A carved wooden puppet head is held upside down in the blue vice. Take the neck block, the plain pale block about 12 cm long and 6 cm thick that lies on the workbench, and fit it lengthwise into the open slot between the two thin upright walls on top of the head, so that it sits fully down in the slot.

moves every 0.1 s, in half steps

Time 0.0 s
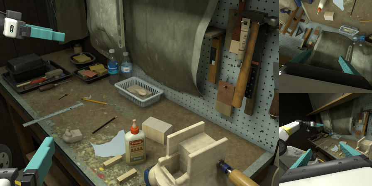C529 R451565328493526596600501506110e369555272 L436566460581535548445513583110e377559342

R497498503 L497500503
L502506505504504506500
L511514510510510514500
L520524516517516523500
L526534522523522530500
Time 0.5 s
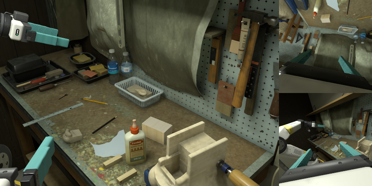C529 R451565328493526596600501506110e369555272 L440570462580541544453497588110e375557346

L532540524526526533500
L534542525529530536500
L535542526531534537500
R497500501 L535542526530536534500
L535542526530538534500
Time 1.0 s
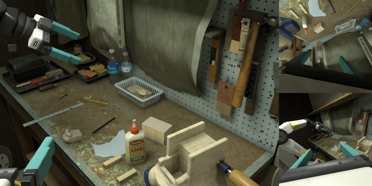C529 R451565328493526596600501506110e369555272 L450581468576556534489460591110e372550361

L535542526531538532500e505476563
L535542526530540530500
L534540525528542527500
L534542523528544527500
L536542524529544525500
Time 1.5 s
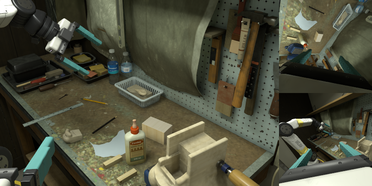C529 R451565328493526596600501506110e369555272 L461593475570568522537439570110e373544380

L535540526528546523500
L534540525528548523500
L534540525529548521500
L534540523527550518500
L536540524526552518500
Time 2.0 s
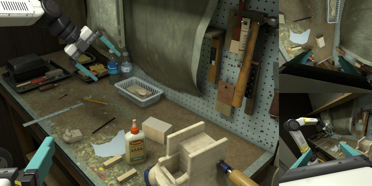C529 R451565328493526596600501506110e369555272 L471604481563577510573437526110e378541400

L537542526526552516500
L538544524527552514500
L537544522527554514500
L537546522526556511500
L535546521524556509500
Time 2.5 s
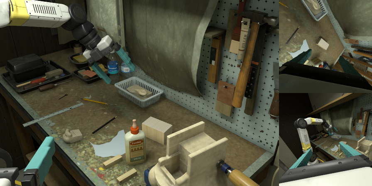C529 R452565328493526596600501506110e369555272 L481616487556583501581446475110e389543419

L534546517523556508500
L535546515523556506500
L533546514524558504500
L530544511522558504500
L529546508521558501500e532526554
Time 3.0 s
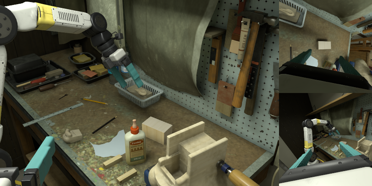C529 R452565329493527596600501506110e369555272 L491629491548587490555461426110e401549434

L530546506522560499500
L526546505522560499500
L525546501520560499500
L527548497518560496500
L523548495519560494500
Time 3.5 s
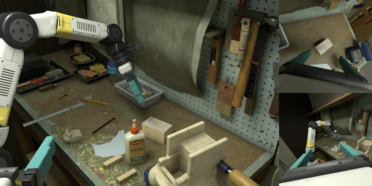C529 R452565329493527596600501506110e369555272 L500644491540589480498479402110e409557447

L522548493520560492500
L520548492518560492500
L519546490516556491500
L517540489514552490500
L510532489511542493500
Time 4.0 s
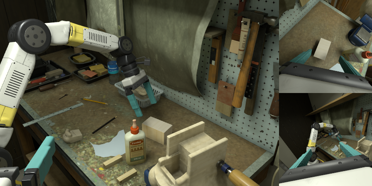C529 R452565329493527596600501506110e369555272 L506656489535590473446496416110e415565456

L506524489508530495500
L504514495506518496500
L501504498
hold
hold
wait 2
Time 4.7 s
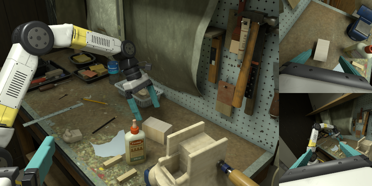C529 R451565329493527596600501506110e369555272 L507659488534590472437500422110e416568458

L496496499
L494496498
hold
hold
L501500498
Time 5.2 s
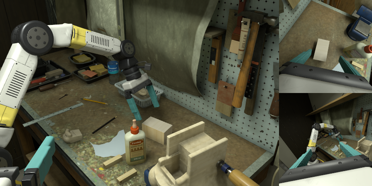C529 R452565329493527596600501506110e369555272 L506659488534590472438500422110e416567458

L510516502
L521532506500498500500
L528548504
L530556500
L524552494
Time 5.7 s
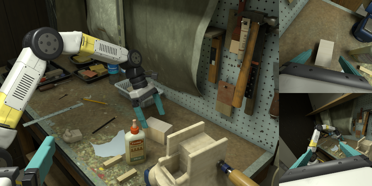C529 R452565329493527596600501506110e369555272 L513671488534590472438499421110e422574461

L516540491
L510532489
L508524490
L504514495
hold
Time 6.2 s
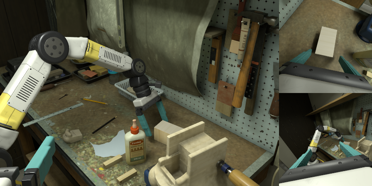C529 R452565329493527596600501506110e368555272 L516678486534590473438500421110e425577463

L498498499
hold
L501498498
L515498488
L531498479
L542498473
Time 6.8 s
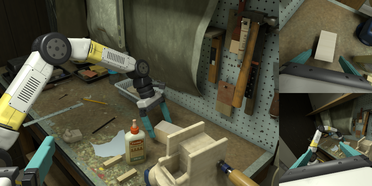C529 R452565329493527596600501506110e368555272 L521678483534590473438500421110e428578462

L544498473
L536498477503498499500
L525496484
L512496490500500500500
L504498495
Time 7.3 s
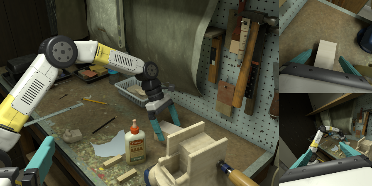C529 R452565329493527596600501506110e368555272 L528678479534590473439500421110e433580460

hold
hold
L498498499501500498460
L498498499501500498460
L498498499500500500460
hold
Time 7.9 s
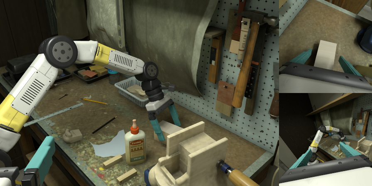C529 R451565329493527596600501506110e368555272 L529678479535590473439500421107e433580460

L498498499500500500460
L498498499500500500460
L498498499500500500460
L498498499500500500490
L498494499500500500490
L496478499500498500490
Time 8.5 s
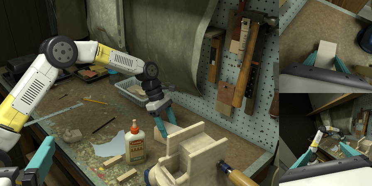C529 R452565329493527596600501506110e368555272 L529678479534590473439500421063e433580460

L497456497500494500500
L498434493500486500500
L497420486500480500500
L494408476500476500500
L493402468500474500500
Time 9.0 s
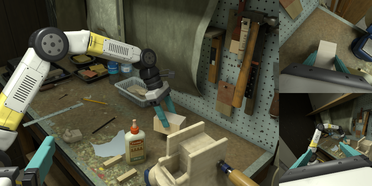C529 R452565329493527596600501507110e368555272 L528660476538590479451500413063e428569452

L492402457500472500500
L492406450500472500500
L490410445500474500500
L489414441500474500500
L489416436500472500500
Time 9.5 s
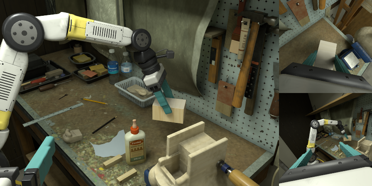C529 R451565329493527596600501507110e369555272 L526635462542590490475500403063e418554435

L488420434500472500500
L486422431500472500500
L487424429500472500500
L486428427500474500500
L485430424498474499500
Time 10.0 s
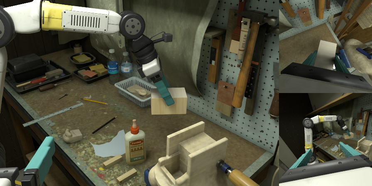C529 R451565328493527596600501507110e369555272 L523616445544590501500501400063e407546422

L485432422498472499500
L486434421500472500500
L484436420500472500500
L482438419500472500500
L484440420500472500500
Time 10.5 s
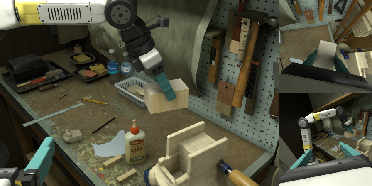C529 R451565328493526596600501506110e369555272 L518597421542590513528501404063e402544415

L485442418498472499500
L485450424498474499500
L486458433500478500500
L489468447500484500500
L491476465500490500500
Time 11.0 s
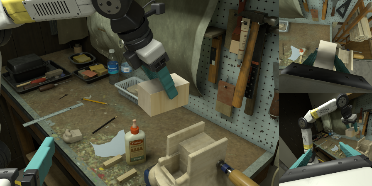C529 R452565328493526596600501506110e368555272 L515584402538590522549501413063e406544411

L493488483498494499500
hold
L497498501500500500500
hold
L500498500
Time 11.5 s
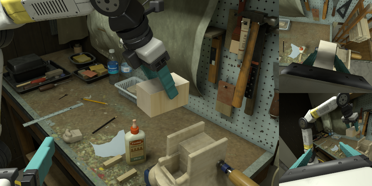C529 R451565328493526596600501506110e368555272 L514583399538590523551500414063e408545410

L511500487
L525500471
L540502453
L551502442
L552506438e582530474
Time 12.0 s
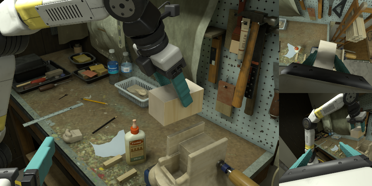C529 R452565328494526596600501506110e368555272 L523584389537590523551501414063e420548406

L548510443
L538516459
L525518471
L512520485
L504522495
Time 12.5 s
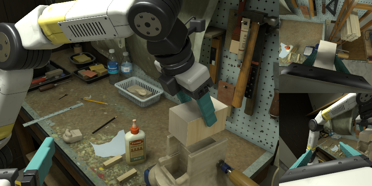C529 R452565328493526596600501506110e368555272 L532588378537590523551501414063e431553401

L498512499
L497502501
hold
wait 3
L499498504
L498498506
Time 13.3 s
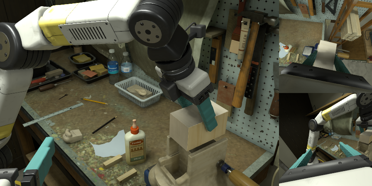C529 R451565328493526596600501506110e368555272 L533590378538590523551500414063e431553401

hold
hold
hold
L496502501500498500500
L496506501
L496508501
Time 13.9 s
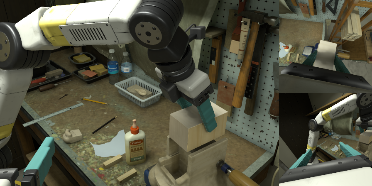C529 R451565328493526596600501506110e368555272 L533591378537590523552501414063e431553401

L496510501
L497514501
L497518501
L497518503
L497516503
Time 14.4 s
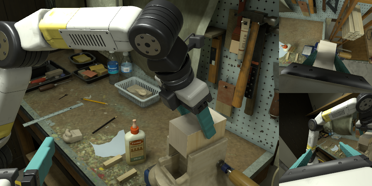C529 R452565328493526596600501506110e368555272 L532596378537590523552501414063e430552402

L497514501
L497514501
L497512501
L497510501
hold
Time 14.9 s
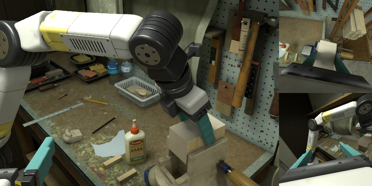C529 R451565328493526596600501506110e368555272 L532600378537590523552500414063e429552403

hold
L497502501500500500530
hold
hold
hold
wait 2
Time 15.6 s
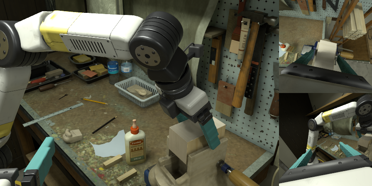C529 R452565328493526596600501506110e368555272 L533600378537590523552500414093e430552403

hold
hold
L492488499
L483470494
L471446485
L463428478
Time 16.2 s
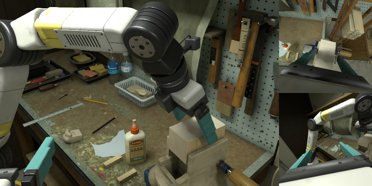C529 R452565328493526596600501506110e368555272 L529594376537590523552500414093e428551402

L459422477
L461424479
L467436484
L474452489
L483470494
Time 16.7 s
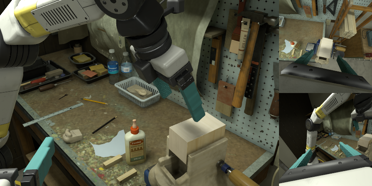C529 R451565328493526596600501506110e368555272 L520576371537590523552500414093e426550398

hold
hold
hold
hold
hold
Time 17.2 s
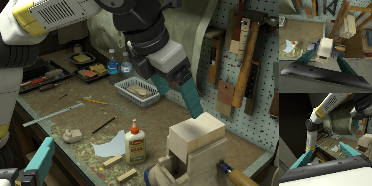C529 R451565328493526596600501506110e368555272 L520574370537590523552500414093e426551397

hold
hold
hold
hold
hold
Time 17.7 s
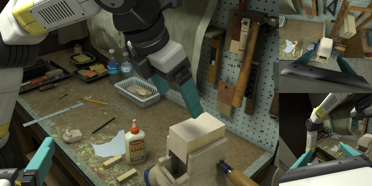C529 R451565328493526596600501506110e368555272 L520574370537590523552500414093e426551397

done
